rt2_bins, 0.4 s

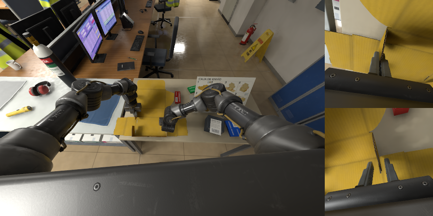R 505 -70 60, 63 -5 -78, -8 -100 0, 28. L 549 169 61, -14 2 -99, -9 -100 -1, 2. Base. Head -4 57. Camera 119 -8 813, 54 -4 -84, -8 -100 0

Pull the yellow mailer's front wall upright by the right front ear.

0 66 133 134 129 151 126 190 117 129 124 123 76 129 255 128 128 128 128 128
